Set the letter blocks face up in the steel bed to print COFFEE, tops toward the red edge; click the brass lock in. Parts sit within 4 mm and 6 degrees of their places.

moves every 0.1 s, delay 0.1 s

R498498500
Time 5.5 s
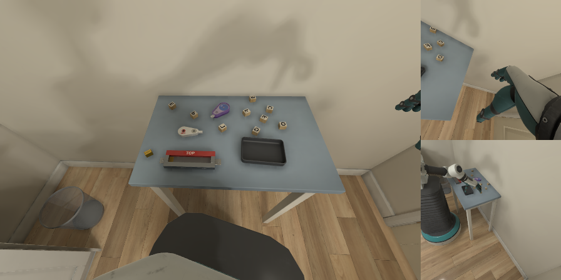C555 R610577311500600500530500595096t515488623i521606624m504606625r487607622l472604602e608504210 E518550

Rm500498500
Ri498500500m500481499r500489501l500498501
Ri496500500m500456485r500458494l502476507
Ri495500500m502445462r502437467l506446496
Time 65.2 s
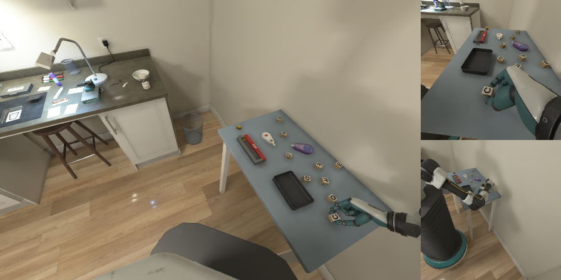C550 R614665293442581488480499598008t515531624i515562625m507545563r490542556l478541551e607608211 E518550

R500507501498500509500
R499511500
R498510499499500501500
R499505499
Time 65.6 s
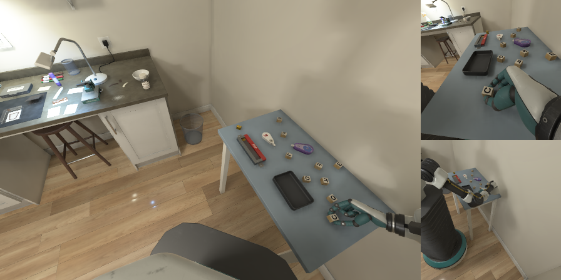C551 R614668294431571486480499598008t515531624i515562625m507545563r490542556l478541551e604612219 E518550

hold
hold
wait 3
R499498499
hold
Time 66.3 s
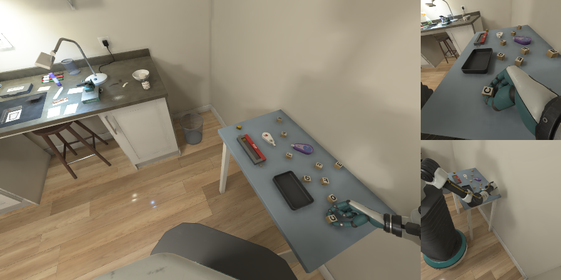C551 R614670293431571486480500598008t515531624i515562625m507545563r490542556l478541551e604612221 E518550

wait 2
Rt501510497i502491497
Rt500499500i500499500
Rt500498500i500502500
Rt500496500i500504500
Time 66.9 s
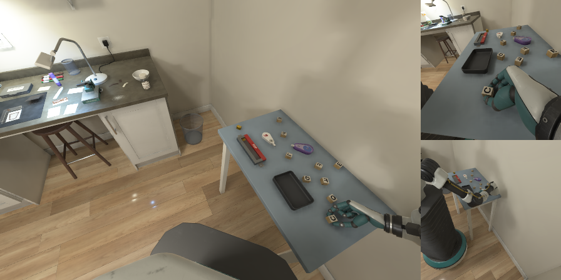C551 R614670293431571486480500598009t515530624i516563625m507545563r490542556l478541551e604612220 E518550

Rt500493500i500508500m500500502r500499502l500499502
Rt500493500i499508500m500500504r500497503l501497503
Rt500496500i499505500m500500506r500499506l500499505
Ri500501500m500500506r500500504l500499503
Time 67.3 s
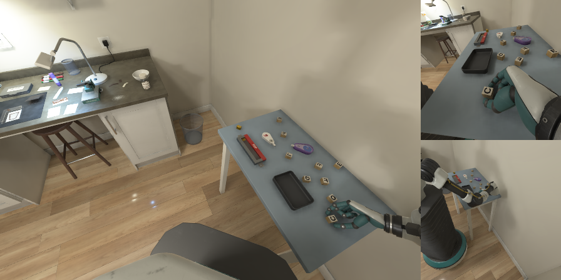C551 R614670293431571486480500598019t515523624i515570625m507545565r490541558l478540553e604612220 E518550

R498496499m500500506r500499503l500500502
R498492499m500500502r500500502l501500502
R499485499m500500502r500500502
R499475500m500500502r500500502
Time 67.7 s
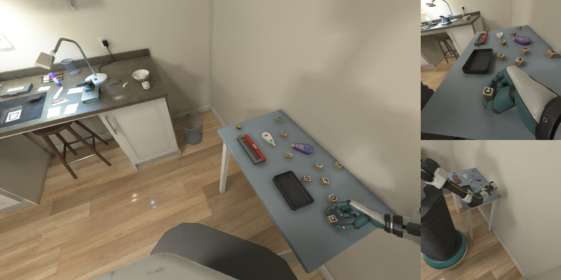C551 R614669293431571486480500598021t515522624i515572625m507544572r490540563l478539556e604612219 E518550

R499475500r500500502l500500502
R499485500m500499501r500500502
Rm500499501
hold
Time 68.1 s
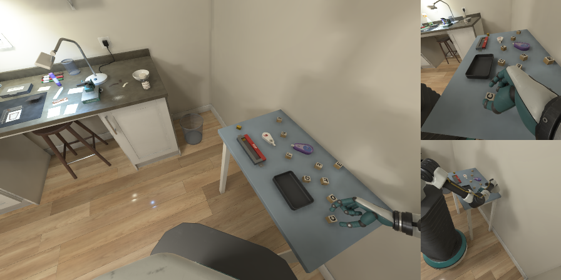C550 R614662293431571486480500598021t515522624i515572625m507544574r490540565l479539559e607608215 E518550

hold
R499489500t501499500i500501500
R500481499500501500500
R503480497501505498500t500499500
R505485495501509496500
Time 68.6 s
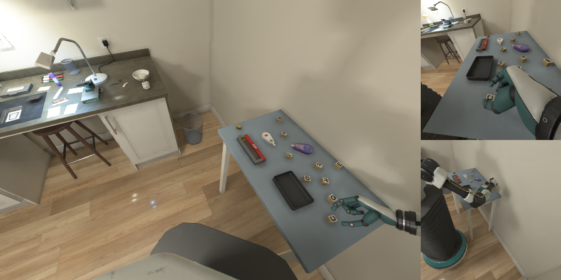C551 R614658293431571486480500598021t515521624i515572625m507543574r490540566l479539559e609606214 E518550

R504491495501508496500
R502496497500506498500
hold
hold
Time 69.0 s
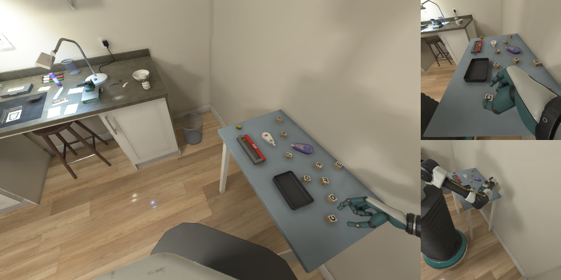C550 R616655292433574494490500600022t515521624i515572625m507543574r490540566l479539559e613598206 E518550

R499498501
hold
hold
B497503504
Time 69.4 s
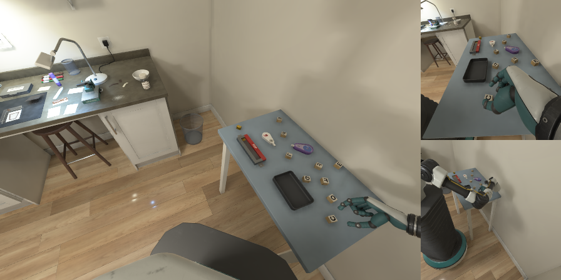C551 R617655292433574494491500600022t515521624i515572625m507543574r490540566l479539559e613598205 E518550

B490510516
B480520532
B471528545
B464533553
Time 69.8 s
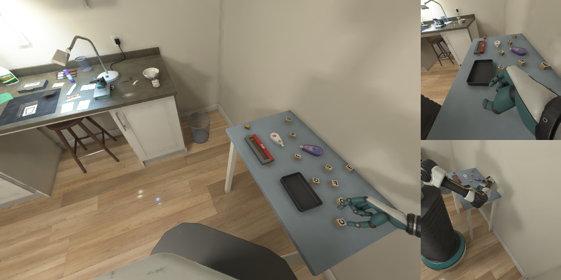C551 R615655292432573494491500600022t515521624i515572625m507543574r490540566l479539559e612598203 E518550

B463534555
B467531551
B474525541
B484515525
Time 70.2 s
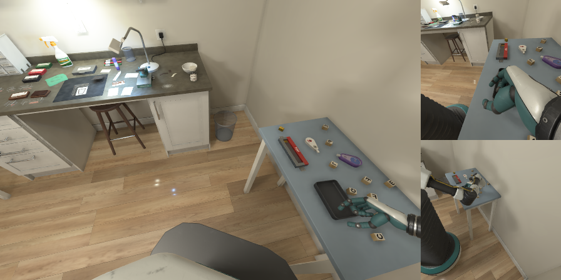C550 R618654292433574494491500600022t515521624i515572625m507543574r490540566l479539559e616598205 E518550

R504502502500500500500
hold
hold
hold
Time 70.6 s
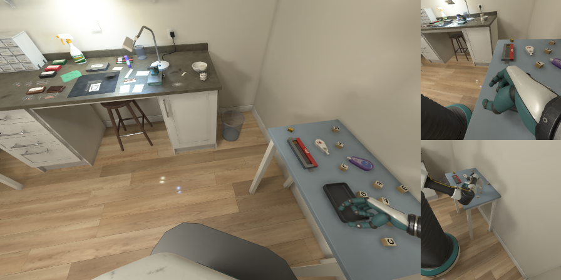C550 R617655292433574494491500600022t515521624i515572625m507543574r490540566l479539559e613598206 E518550

R495496500
hold
hold
hold
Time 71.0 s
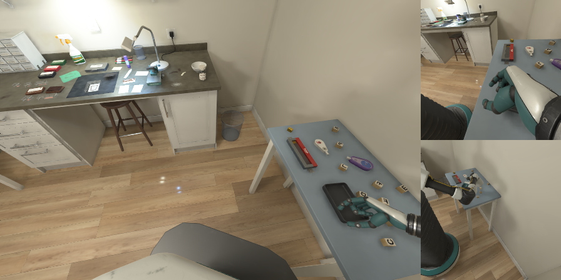C550 R616654292433574494491500600022t515521624i515572625m507543574r490540566l479539559e613598205 E518550

hold
hold
R502498505500503498500
R505498510500507497500
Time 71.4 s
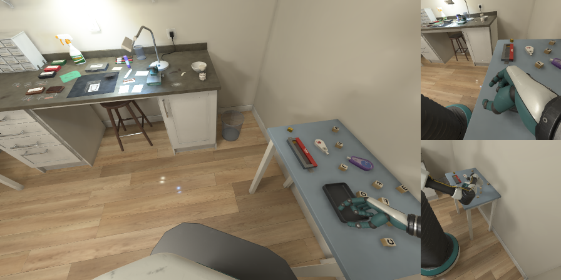C550 R617655292433574494491500600022t515521624i515572625m507543574r490540566l479539559e613598205 E518550

R509498515500511495500
R513498518500514494500
R515498520499517492500
R515498519499518492500
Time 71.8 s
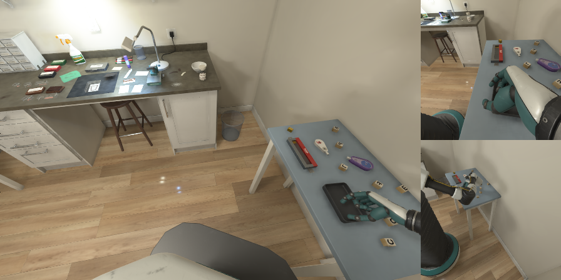C550 R622655299439579505508500600022t515521624i515572625m507543574r490540566l479539559e613598205 E518550

R514498517499519492500
R514498514498519492500
R514498511497519492500
R514498509497518492500
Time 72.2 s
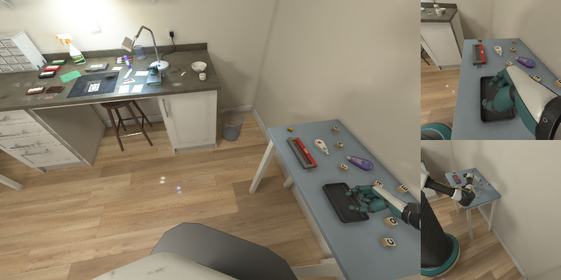C550 R629655306451585517533500594022t515521624i515572625m507543574r490540566l479539559e612598203 E518550

R513498506497518492500
R512497504497519493500
R512498501496519493500
R512498498495519493500
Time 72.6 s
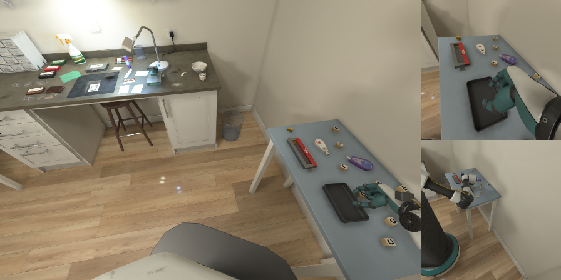C550 R635654308465590524556500583022t515521624i515572625m507543574r490540566l479539559e609603201 E518550

R512498495494519494500
R512498493494519494500
R511499491494519494500
R510499488494518495500
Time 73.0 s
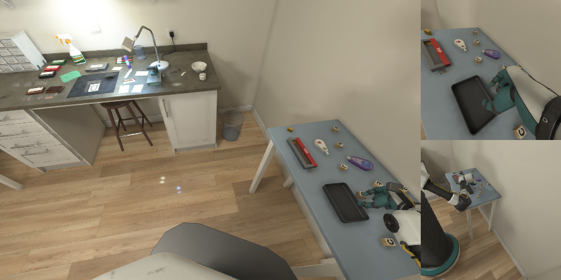C550 R641654306479595524576500565022t515521624i515572625m507543574r490540566l479539559e604608201 E518550

R510499484493518495500
R510498482492518496500
R509498479492519496500
R509498477492519497500
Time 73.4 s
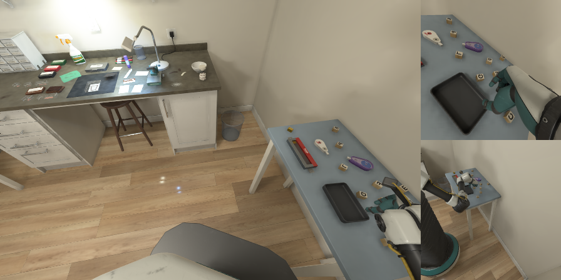C550 R646654299491598519590500543022t515521624i515572625m507543574r490540566l479539559e601612202 E518550

R509499473492518497500
R509499471492518498500
R509500468492518498500
R508501466492518499500
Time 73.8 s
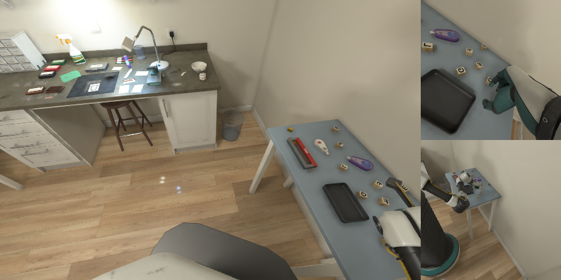C550 R650654287498599510598500518022t515521624i515572625m507543574r490540566l479539559e601612201 E518550

R507507468492516499500
R506512473494513500500
R502517483496508500500
R500515493
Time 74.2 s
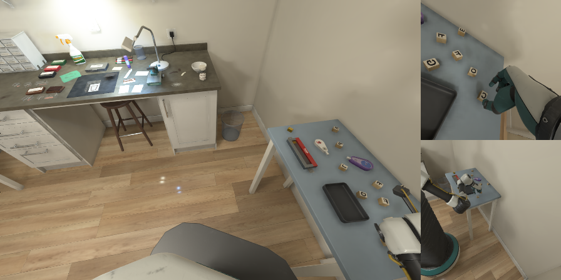C550 R653658275500600501600500497022t515521624i515572625m507543574r490540566l479539559e602610198 E518550

R499509500
hold
hold
hold
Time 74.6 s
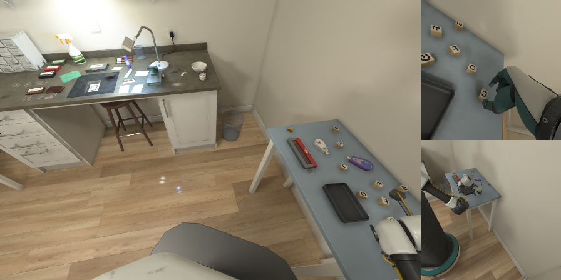C550 R653662274500600500600500496022t515521624i515572625m507543574r490540566l479539559e599613199 E518550

R499504501
R499508502
R499511502
R499509501
R499507501
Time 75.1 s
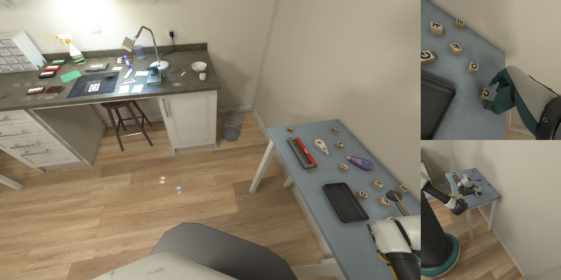C550 R653665274500600500600500496022t515521624i515572625m507543574r490540566l479539559e597615200 E518550

R499503501
R499501500
hold
hold
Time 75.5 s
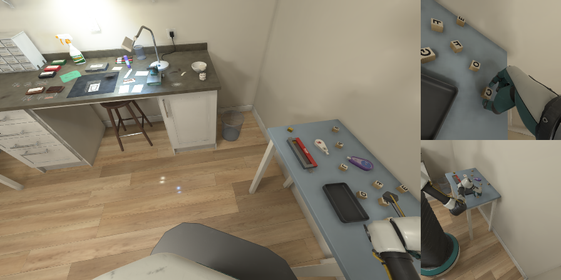C550 R653668274500600500600500496022t515521624i515572625m507543574r490540566l479539559e595617201 E518550

hold
Rt500504500i500495500
hold
Ri500495500
Rt500503501i500495500
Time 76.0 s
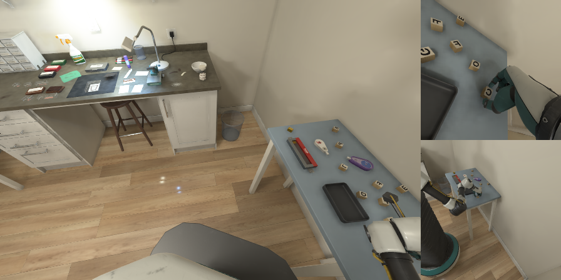C550 R653668274500600500600500496017t515524624i515569626m507543574r490540566l479539559e595617200 E518550

Rt500503501
Rt500504500
Rt500503499i500496499
Rt500508498i501491498m500500498r500500498l500500499
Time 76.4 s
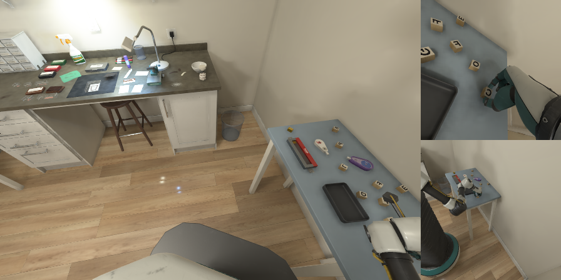C550 R653668274500600500600500496013t515526625i515565626m507543574r490540566l479539559e595617201 E518550

Rt501512497i502486496m500500497r500500497l501500497
Rt501514496i502486495m500500497
R499497501t501515496i502486496m500500497r500500497l501501497
R499489501m500500497r500500497
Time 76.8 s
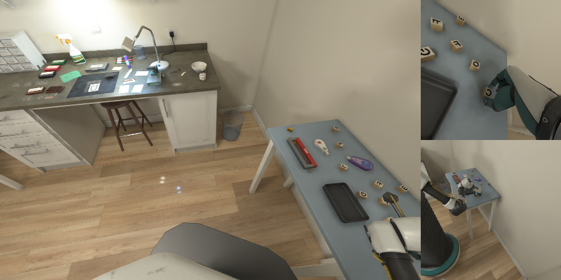C550 R653668274500600500600500496011t515527624i515563625m507543571r490540563l479539557e595617200 E518550

R498479503m500500497l500500498
R494471511m500500497r500500497l500500498
R489468522500499499500
R483476535500497498500m500500497r500501497l500501498
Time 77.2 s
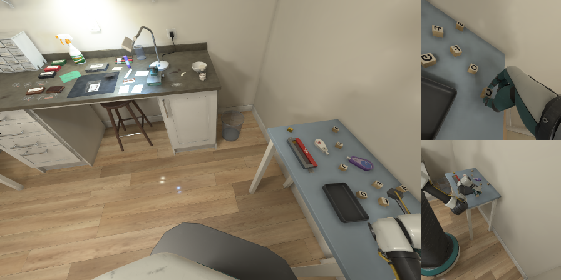C550 R653661276500600500600500496011t515528624i515563625m507544568r491540560l479540554e598614201 E518550

R478486545499496498500
R475495550499497498500t501513497i502487496m500500497l500501498
R474498551500497497500m500501498r499501499
R474499551500496497500l500501499
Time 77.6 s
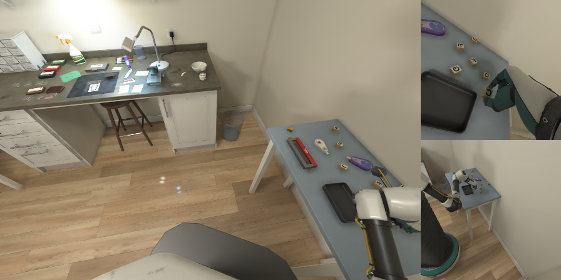C550 R645654292503600500600497500011t515528624i515563625m507544565r491541557l479541552e587626220 E518550

R475499550500496497500t502512497i502488497m499501499r499501499
R475499549500496498500t502511497i502489497r500501499
R475499549501496498500i501490497r500502499
R475499549501496497500t500509498i501491497
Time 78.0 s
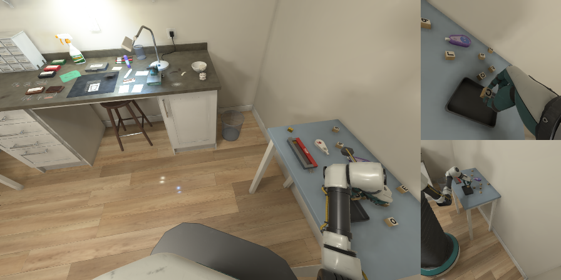C551 R635654312506600500600494506012t515527624i515563626m506545563r490542556l478542551e571631243 E518550

R475499549501496497500t500508498
R475498550501496497500t500510498i501490497
R475498549501496498500t501514496i502487496
R475499549501496498500t501515496i502486496
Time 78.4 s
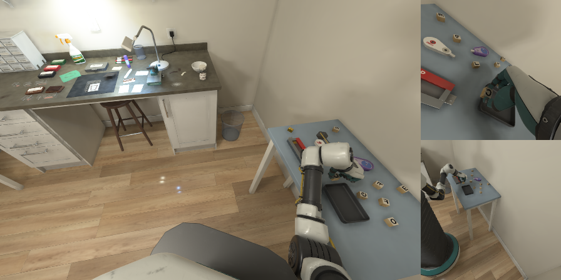C551 R625655332510600501599490511012t515527624i515563625m506545563r490543556l478542551e560628259 E518550

R475500547500496498500
R478504541501497498500
R482508533501498498500
R490512519
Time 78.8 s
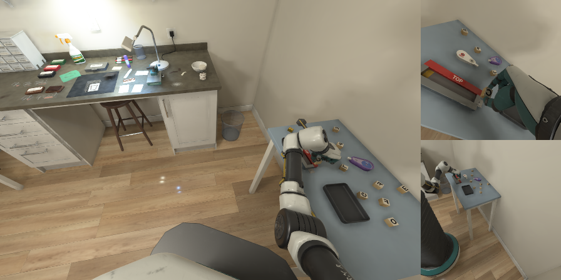C551 R616655351512599501598488516011t515528624i515563625m506545563r490543556l478542551e554620273 E518550

R496512507
R499508499
hold
hold
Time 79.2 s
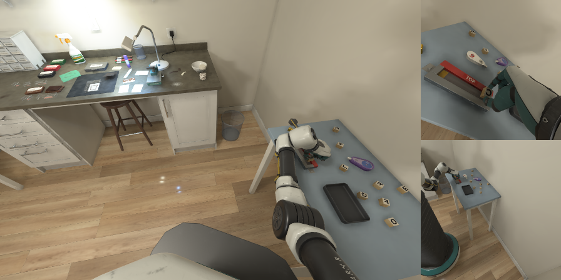C551 R614661356513599502598486517011t515528624i515563625m506545563r490543556l478542551e553617276 E518550

hold
Rt501513497
R499500498500500499500
R500503496500500498500
R500505496
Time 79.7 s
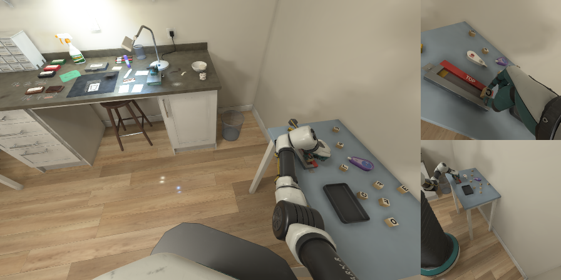C551 R614661356514599502598486517012t515527624i515563625m506545563r490543556l478542551e553617276 E518550

R500505496t501512497i502488497
R498503498t501511497i502489497
R497501498i502490497
R497500499500500501500t501509498i501491497
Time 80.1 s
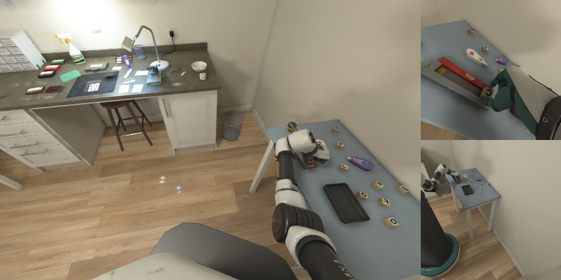C551 R614663355515599502597485517012t515527624i515563626m506545563r490543556l478542551e553618275 E518550

R499500499500500504500t501508498i501492497
R501501500499500507500t501510498i501489497
R502502500498500509500t501513497i502486496
R502502500498500508500t501514497i502485496
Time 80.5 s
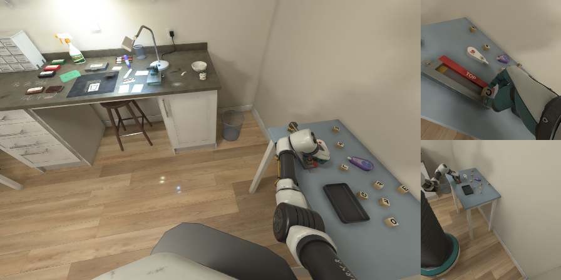C551 R614664355510599502598490517012t515528624i515564625m506545563r490543556l478542551e554618275 E518550

R502501499499500505500t501514496
R501500498
R500499497500500501500t501512497i502487496
R499499497t501510498i502489497
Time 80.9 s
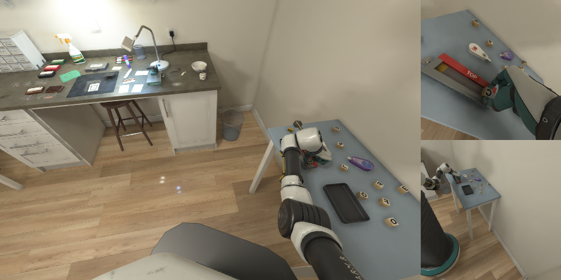C551 R615666355502600500598498517011t515528624i515563625m506545563r490543556l478542551e556616277 E518550

Rt501509498i502490497
Rt500508498i501491497
Rt500507498i501492498
Rt500508498i501491498
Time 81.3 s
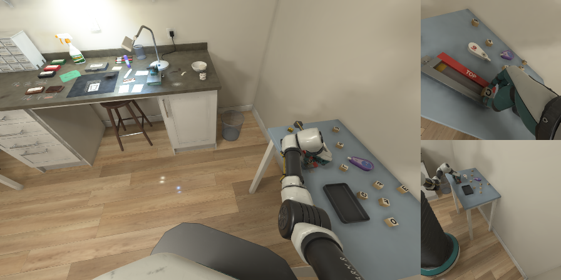C551 R615666354501600500598499517012t515527624i515564625m506545563r490543556l478542551e556616276 E518550

Ri501492498
Rt500503500i500497499
R499498499t500499500i500501500
R499497498t500497500i500503500
R499495498t500495500i500505500
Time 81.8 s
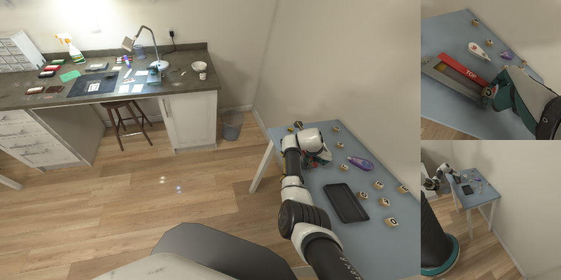C551 R615666354501600500598499517013t515527625i515565626m506545563r490543556l478542551e556616276 E518550

R500486499t500493500i500508500m500499505r500498504l501498502
R501477498500499500500t500496500i500506500m500500506r500499503l501497503
R506472491500493500500m500500506r500498507l500499504
R513475482500487500500m500500506r500500504l500499503
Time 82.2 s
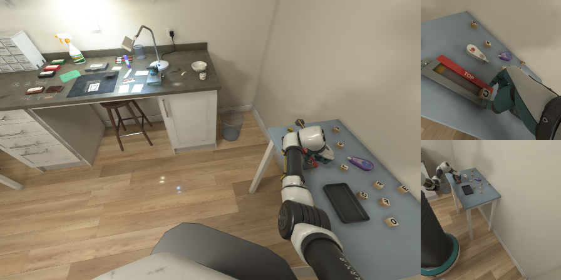C551 R615661354501600500598499518023t515521624i515572626m506544567r490542559l479540553e556617276 E518550

R519483475500483500500m500499504r500500504
R521492472500481500500m500499504r500500502l500500502
R522497470500480500500m500500502r500500502l500500502
R522498471500480500500r500500502
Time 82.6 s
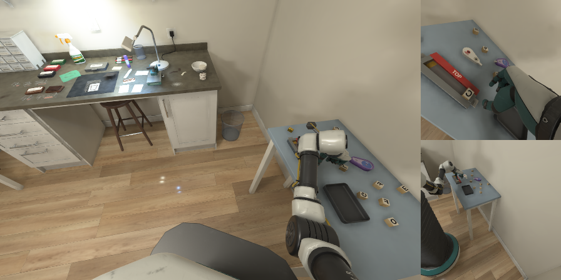C551 R622655345501600500592499538023t515520624i515573626m506543573r490541563l478539556e562623266 E518550

R522497472500480500500l501500502
R522498472500480500500m500500501r500499501
R522498472500480500500r500499501l501500502
R522498471500479500500l500500501
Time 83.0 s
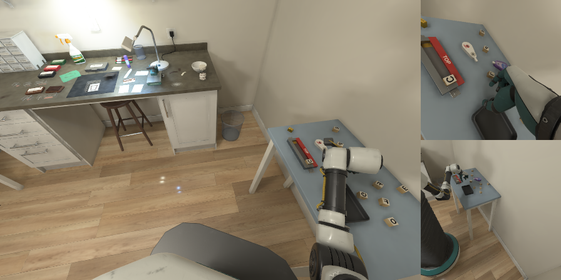C551 R631655334501600500578499563023t515520624i515573626m506543574r490541565l479539559e574627251 E518550

R522498471500480501500
R522498471500480501500
R521498472500480500500
R521498472500480500500
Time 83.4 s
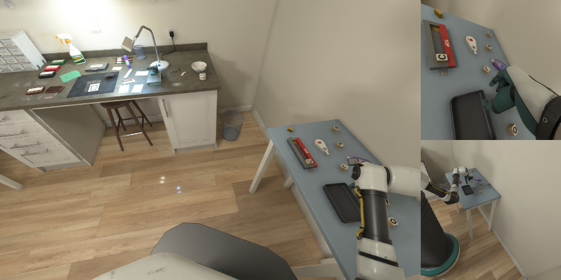C551 R641655323501600500557499582023t515520624i515573626m506543574r490540566l479539559e589624234 E518550

R522498471500480501500
R522498471500480501500
R522498472500480501500
R521498472500480500500
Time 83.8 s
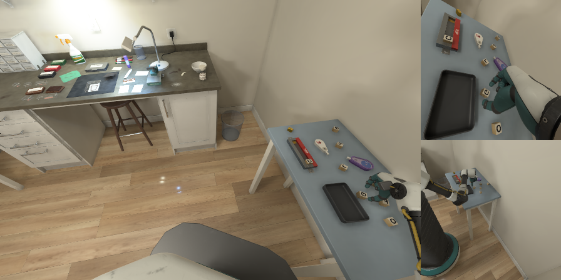C551 R650655311501600500531500595023t515520624i515573626m506543574r490540566l479539559e604613219 E518550

R521498472500480500500
R520499473500481501500
R520500474500481501500
R518501476500482500500
